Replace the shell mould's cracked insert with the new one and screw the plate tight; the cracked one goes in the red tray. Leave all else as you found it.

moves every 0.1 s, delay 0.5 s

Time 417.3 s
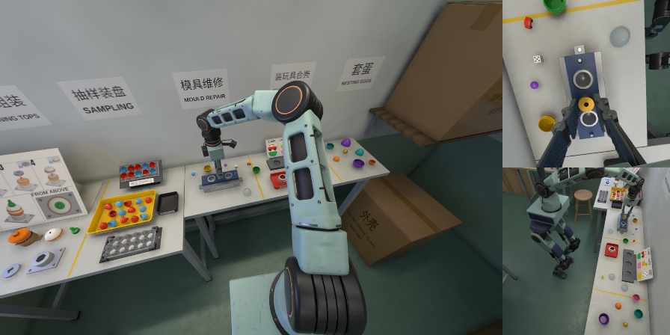C546 R465654392500600500525500403028e529548343 E491546

R500502500500556499500
R500502500500555499500
R500502500500556499500
R500502500500555499500e487495493
R500502500500555499500
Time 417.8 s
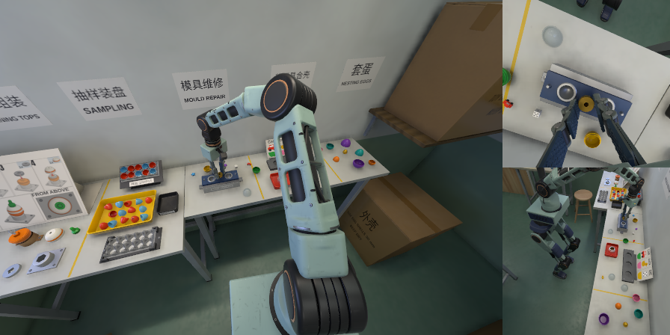C546 R465654392500600500429500430028e522543340 E491546

R500502500500555499500
R501502500500556498500
R501502500500555498500
R501502500500556499500e486498493
R501502500500555499500
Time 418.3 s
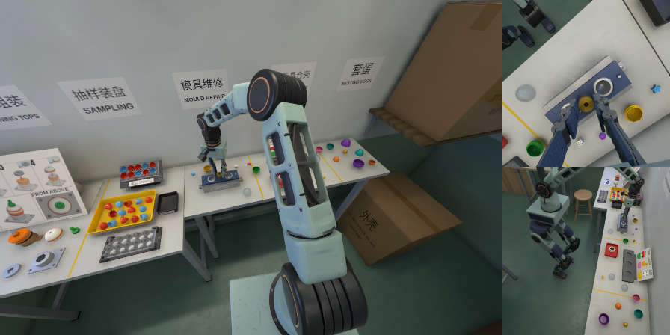C546 R465653392500600500404500527028e515538335 E491546

R501502500500556499500
R501502500500555499500
R501502500500552499500
R501502500500532499500
R501502499500512499500
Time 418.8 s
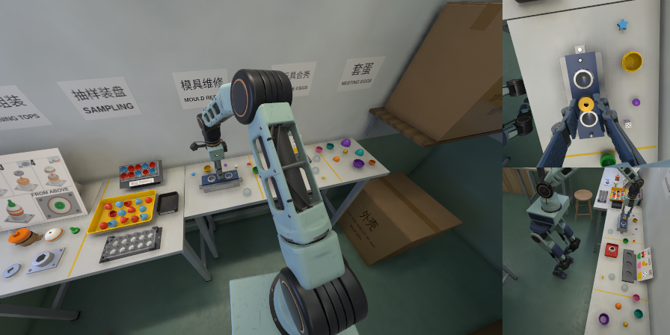C546 R465653392500600500474500597028e507536331 E491546

hold
hold
R500500500500500500500
hold
hold
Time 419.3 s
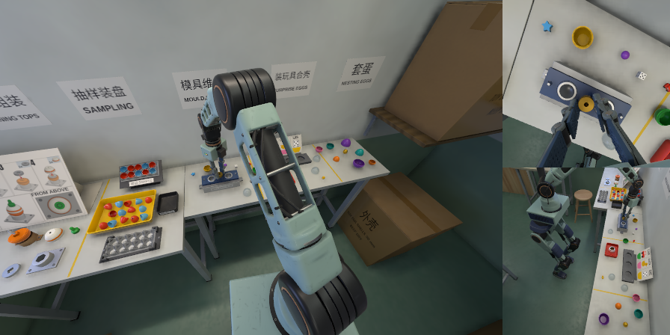C546 R465653392500600500560500580028e499535327 E491546

hold
R500500500500500500510
hold
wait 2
R500500500500498500500
R500501500499480499500
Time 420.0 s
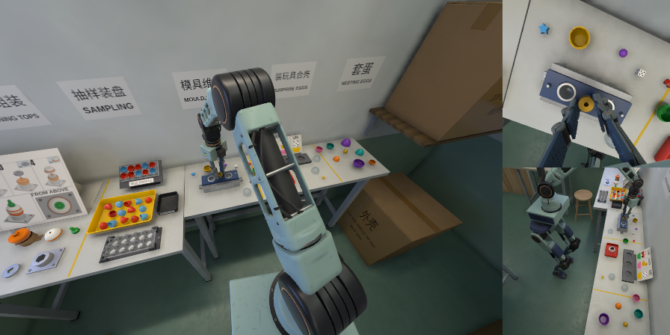C546 R465653392500600500562500578028e499535326 E491546

R501502499499458499500
R501502499500447500500
R501501500500445501500
R500500500500445501500
R500500500499444501500e518503510
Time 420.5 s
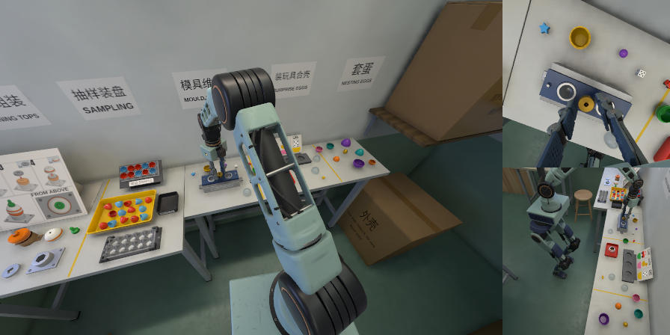C546 R465653392500600500558500581038e499535326 E491546

R500500500499445500500
R500499501500445500500
R499500500500445501500
R500500500500444501500e517506509
R500500500500445500500
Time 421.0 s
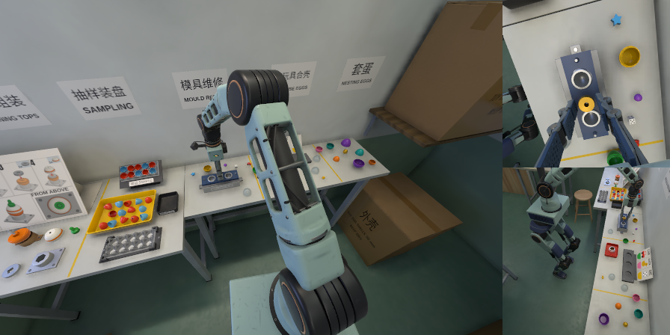C546 R465654391500600500463500593038e505536330 E491546

R500500500500444500500
R500500500499445500500
R500500500499444500500
R500500500500445501500e516508509
R500500500500445501500
